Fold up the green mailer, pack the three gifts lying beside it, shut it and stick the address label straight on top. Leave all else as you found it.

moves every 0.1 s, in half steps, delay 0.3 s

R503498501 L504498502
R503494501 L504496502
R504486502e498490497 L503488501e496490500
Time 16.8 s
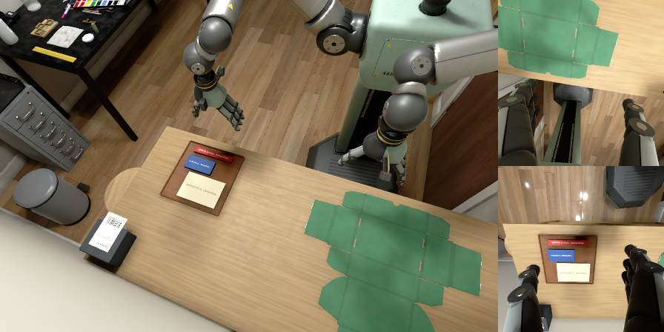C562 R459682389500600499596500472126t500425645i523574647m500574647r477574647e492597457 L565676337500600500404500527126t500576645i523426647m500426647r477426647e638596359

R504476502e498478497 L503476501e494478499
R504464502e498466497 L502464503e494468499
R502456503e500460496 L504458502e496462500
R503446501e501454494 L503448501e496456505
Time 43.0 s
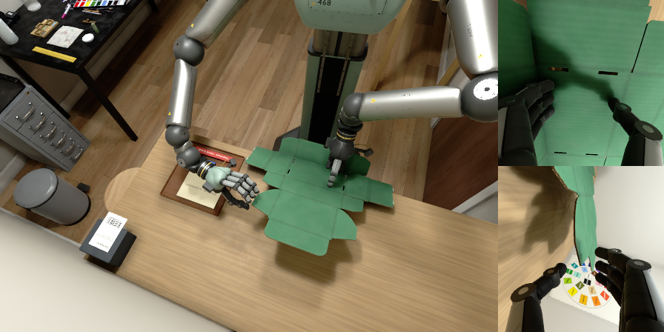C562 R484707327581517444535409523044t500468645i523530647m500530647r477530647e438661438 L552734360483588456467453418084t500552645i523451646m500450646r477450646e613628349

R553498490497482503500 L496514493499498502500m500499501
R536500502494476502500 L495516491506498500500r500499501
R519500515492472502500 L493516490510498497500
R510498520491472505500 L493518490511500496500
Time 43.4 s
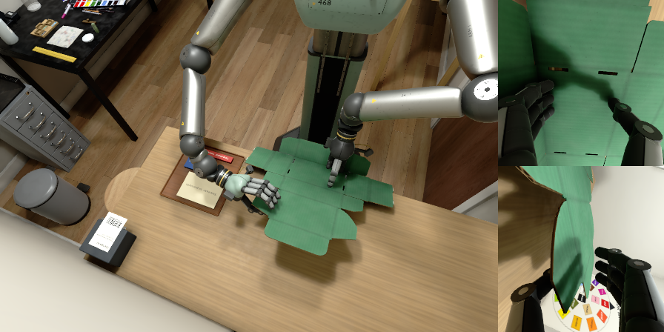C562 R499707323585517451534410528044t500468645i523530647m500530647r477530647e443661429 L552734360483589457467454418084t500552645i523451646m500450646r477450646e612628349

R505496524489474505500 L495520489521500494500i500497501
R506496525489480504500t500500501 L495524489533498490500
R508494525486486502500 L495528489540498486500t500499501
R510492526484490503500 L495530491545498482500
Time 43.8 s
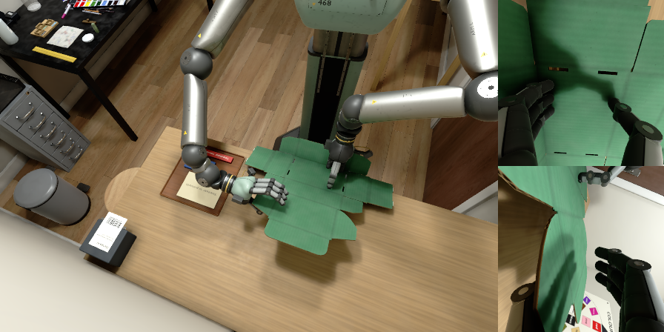C562 R503707326593517467530413540044t500468645i523530647m500530647r477530647e445654419 L552734359487593466465464413084t500552645i523451647m500450647r477450647e613625348

R513484536476492505500 L496530495536498487500
R515474550464492505500t500503500 L498526501517498495500
R521468561453492504500t500504499 L502524506504498501500
R522470566449492505500
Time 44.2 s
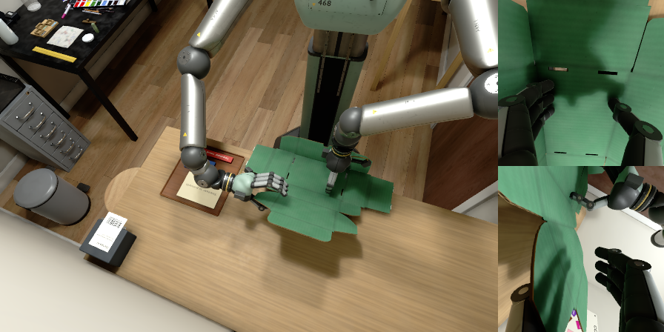C562 R505706332595516475528419552046t500466646i523530647m500530647r477530647e442653422 L551735357499600496463496407084t500551645i523450647m500450647r477450647e611623348

R523476568452492506500t500505499 L502522508
R525482570452494508500
R514494538 Li500498500
R493506477516502497500t500504499 Lt500501500
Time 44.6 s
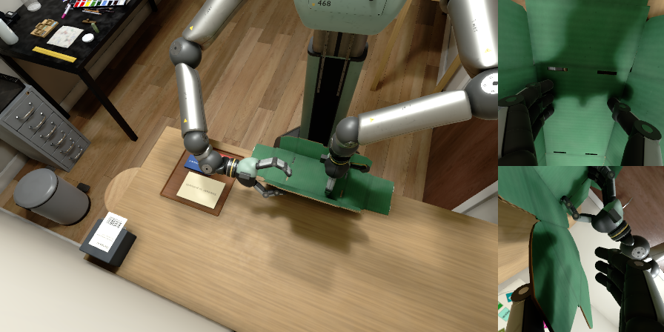C562 R509700345596512475527443578045t500467645i523530647m500530647r477530647e433654437 L551736357501600500463501407084t500551645i523450647m500449647r477449647e611623348

R480518433550506491500t500504499
R475528420560508490500
R477536423560508492500
R478542427558508493500t500501500
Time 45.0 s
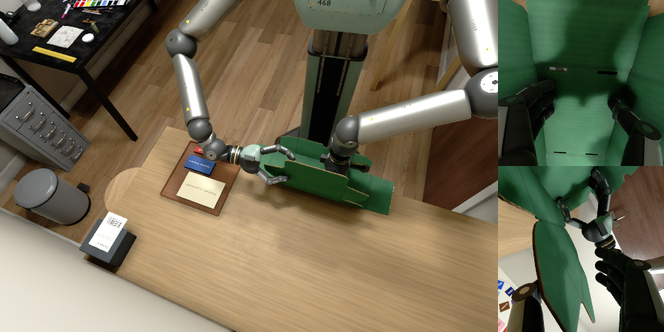C562 R510700347596512475527448581043t500469645i523530647m500530647r477530647e435655435 L551736357501600500463501407084t500552645i523450647m500450647r477450647e611623348

R483536445544508495500
R494516473521504500500 Lm500501500
Rt500499500 Lr500501500
R499498502
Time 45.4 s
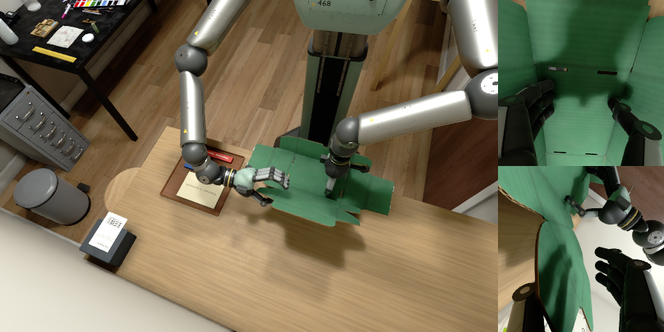C562 R504708331596516476526417549041t500471645i523530647m500530647r477530647e447653416 L551736357501600501463501407084t500551645i523450647m500450647r477450647e611623348

Rt500499500
Rt500499500 L502514506
Rt500499500 L504500505
Rt500499500 L515488500i500497501
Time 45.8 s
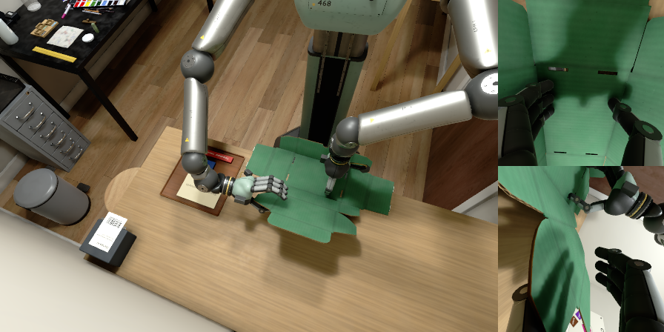C562 R504709329596517476527415545042t500470645i523530647m500530647r477530647e448652414 L551736357501600501463501407084t500552645i523450646m500450646r477450646e611623348

L536482489t500499500
L561482479i500501500e554474498
L584490472e570474502
L594494465e584482508
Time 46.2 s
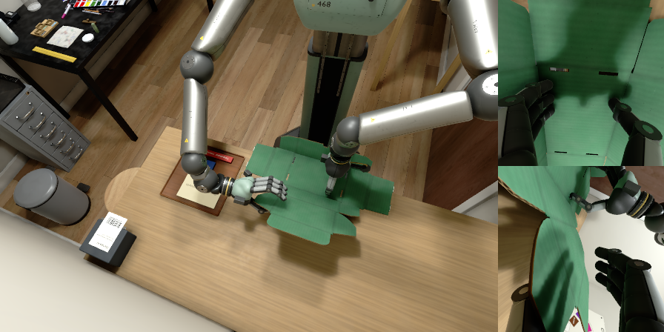C562 R503710329595517476527415545043t500469645i523530647m500530647r477530647e447652415 L553734357500600500464500407084t500552645i523448647m500450647r477450647e615622348

L596498464
L595498463i500501500
L596498464
L583504470
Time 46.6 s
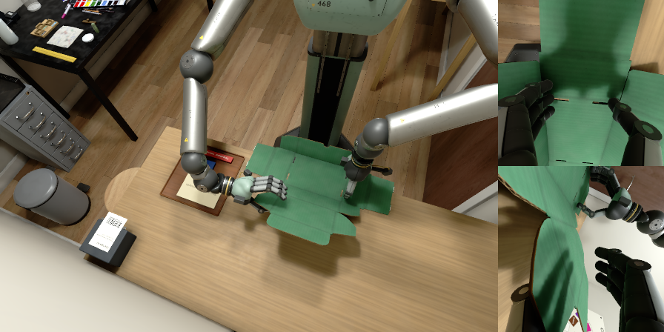C562 R504710329595517476527415545043t500469645i523530647m500530647r477530647e447652415 L568732351500600500464500407084t500552645i523449647m500450647r477450647e628618349

L559514480499500498500
L530526489e515520508
L513536496e504532505
L506532500e499526502
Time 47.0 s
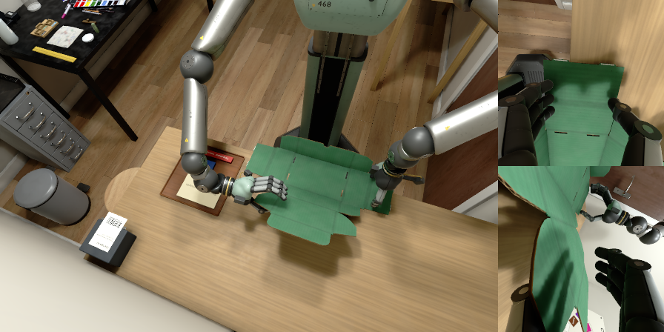C562 R504710329595518476527415545043t500469645i523530647m500530647r477530647e447652415 L589733343499600500464500407084t500552645i523450647m500450647r477450647e647616354

Le496522501
L507530502498500501500
Li500502501
Rt500500501 Li500503501m500501501r500501501
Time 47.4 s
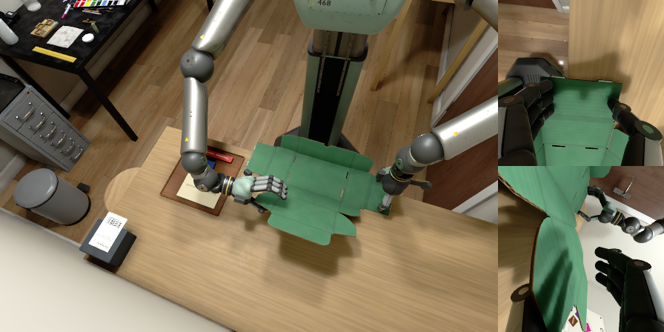C562 R504709330595517476527415545044t500468645i523530647m500530647r477530647e448652414 L592736342500600501464501407084t500551645i523449646m500450646r477450646e648619355

R509488516488498502500 L507526504t500501501
R521470548466496504500 L507524504t500502501i500504501
R526458572449494505500t500501500 L507522504
R528456579444492507500 Li500505501m500502501r500502501
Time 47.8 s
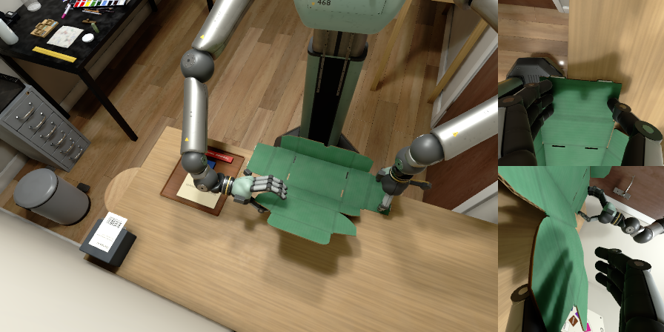C562 R504709330595517476527415546044t500468645i523530647m500530647r477530647e446653416 L592736342500600501464501407084t500551645i523448646m500449646r477449646e648619355

R531464580442492509500
R533476580442492509500t500502499 L507522502t500502500
R533488582445492511500 Li500505501
R532498578447492512500t500503499 Lm500501501
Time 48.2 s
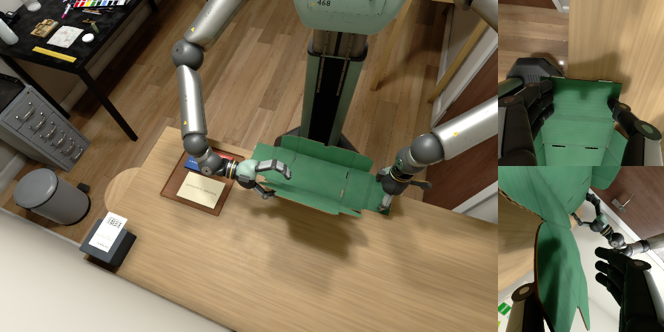C562 R509701344596513474528439574045t500467646i523530647m500530647r477530647e434655437 L592736342500600501464501407084t500551645i523449646m500450646r477450646e649619355

R533508582449492511500
R535518586453494510500e482488550
R535528588461496510500t500503499 Li500505501
R537538587465496509500
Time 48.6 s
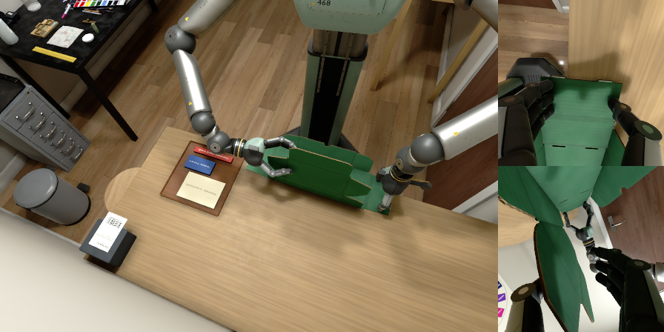C562 R515699362596511475527477594045t500467645i523530647m500530647r477530647e429654451 L592736342500600501463501407084t500552645i523449646m500450646r477450647e649619355

R520524546483498505500t500503499
R491490471510500497500t500503500 Li500506501m500501501
R474468420531502493500
R470468409541506490500
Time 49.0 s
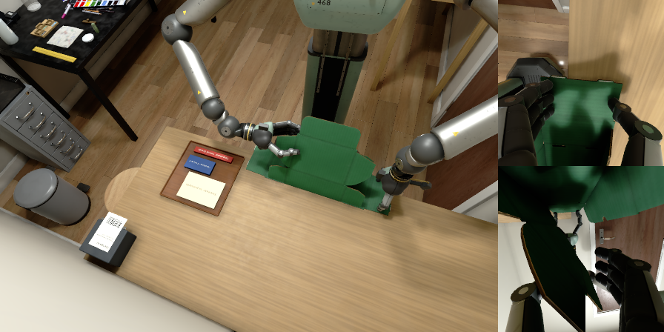C562 R522706380596510474525506597044t500468645i523530647m500530647r477530647e427653460 L592736342500600501463501407084t500552645i523449646m500450647r477450647e648619355

R470478417545508488500t500501500
R473488425548510487500t500499500
R474492428549510489500 Lm500500501
R475494430551512489500
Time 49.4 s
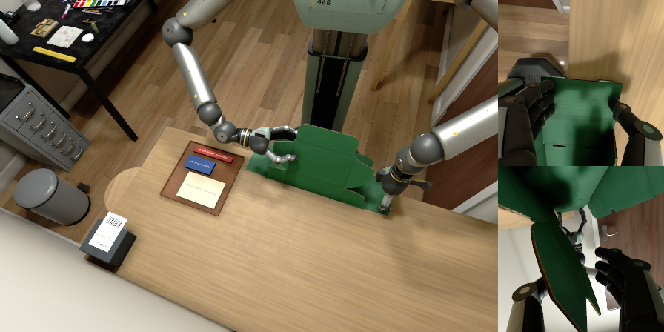C562 R516701365596510474528483595042t500470645i523530647m500530647r477530647e429654451 L592736342500600501463501407084t500552645i523449647m500450647r477450647e648619355

R470496430550514487500 Li500506501
R461500433546520488500t500499500
R446502439543526491500 Li500507501r500500501
R429504453539530492500
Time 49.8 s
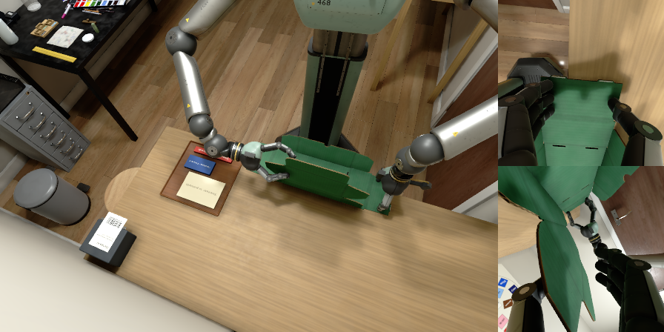C562 R510699350595511470531447579043t500469645i523530647m500530647r477530647e433656442 L592736342500600501463501407084t500552645i523449647m500450647r477450647e648619355

R413500470537532491500
R403492492534530488500
R423488503524522490500 Lt500502501
R465494502511510496500 Lr500499500
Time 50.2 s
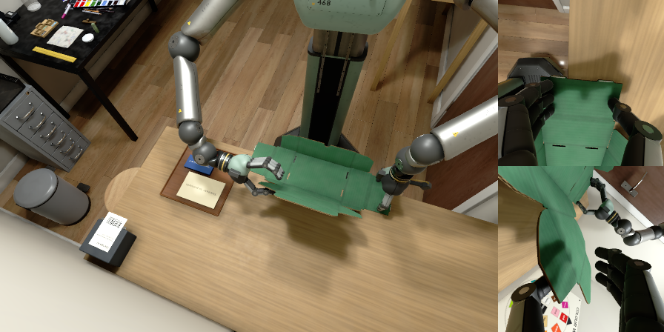C562 R496699337589515457538423551043t500469645i523530647m500530647r477530647e432656443 L592736342500600502463501407084t500552645i523449647m500450647r477450647e648619355

Lr500499500
Li500507500
Lt500502500
Lm500499500
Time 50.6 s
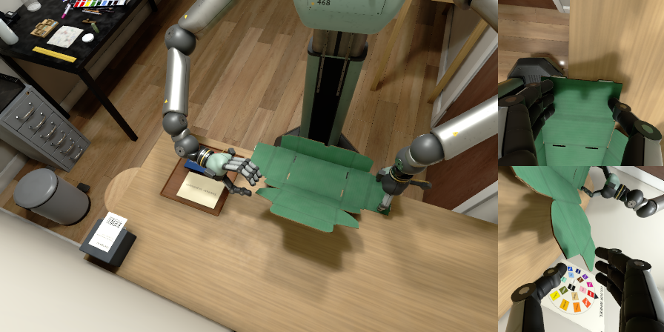C562 R482698337584518448539415534043t500469645i523530647m500530647r477530647e430655448 L592736342500600501463501407084t500552645i523449647m500450647r477450647e648619355

hold
R504498499
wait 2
R500510494519504486500t500503500i500496500m500496500r500496500
R495520491535508472500t500504500i500495500m500495500r500495500 Li500505501
R493524492542510466500t500504500i500495500m500495500r500495500 Lt500502499
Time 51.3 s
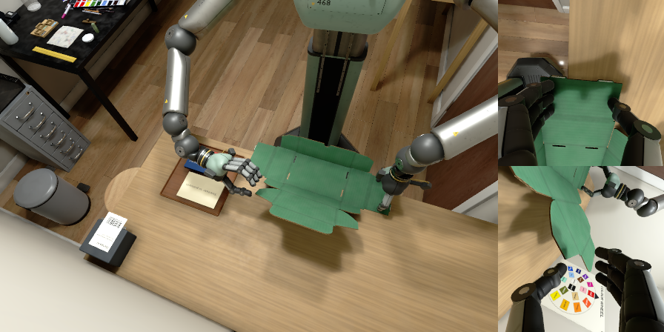C562 R483698337584518448539415535043t500469645i523530647m500530647r477530647e430655448 L592736342500600501463501407084t500551645i523451646m500450646r477450647e648619355

R494524494544510466500t500504500i500495500m500495500r500495500 Li500504501r500499500
R494522494542508466500t500504500i500495500m500495500r500495500
R494524494542508466500t500504500i500495500m500495500r500495500 Lt500503500
R495522491543510468500t500504500i500495500m500495500r500495500
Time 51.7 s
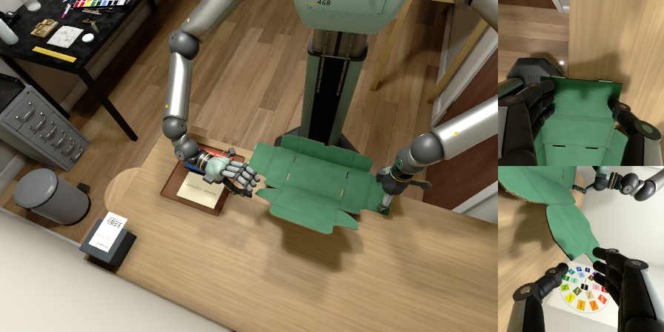C562 R481702335584514448522403510035t500472645i523525647m500525647r477525647e434659444 L592736342500600501463501407084t500551645i523451646m500450646r477450647e648619355

R496522493543510468500t500504500i500495500m500495500r500495500 Li500504501
R494524494542510466500t500504500i500495500m500495500r500495500
R494522494542510466500t500504500i500495500m500495500r500495500 Li500503501
R495522491543508468500t500504500i500495500m500495500r500495500
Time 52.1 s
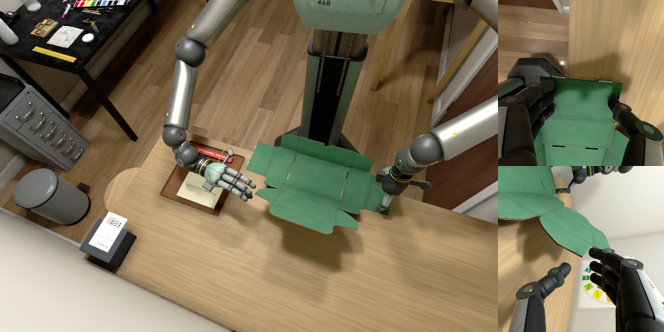C562 R479707334584510446497403478025t500476645i523519647m500519647r477519647e439663440 L592736342501600501464501407084t500552644i523451646m500450646r477450646e648619354

R496522493541508471500t500504500i500495500m500495500r500495500 Lm500500501
R498512494526506482500t500504500i500495500m500495500r500495500
R500504500508502493500t500504500i500495500m500495500r500495500 Lt500502501
Rt500504500i500495500m500495500r500495500 Lr500500501
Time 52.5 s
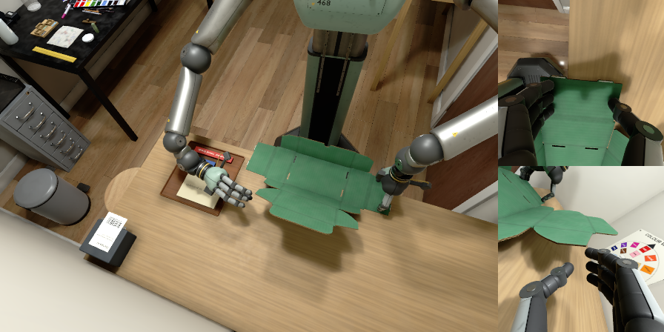C562 R477712332582506443471418450015t500481645i523514647m500514647r477514647e443665435 L592736342501600501464501407084t500552644i523451646m500450646r477450646e648619354

R504498499t500504501i500495500m500495500r500495500 Li500502502
R504498499t500504501i500495500m500495500r500495500
R506504500t500504500
R523526499502494499500t500506500 Lt500503500i500502501
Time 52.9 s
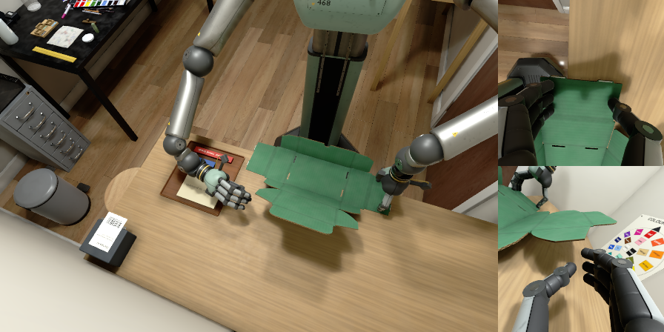C562 R476713332582505442466424444006t500485645i523508647m500508647r477508647e444665434 L592736342500600501464501407084t500552645i523451646m500450647r477450647e648619355

R543546497502488499500t500506500
R564540491500486500500t500506500
R578522487500484500500t500504498i500498499m500497499r500498499 Li500501501
R586506486501482502500t500503498i500499499r500499499 Lr500501500
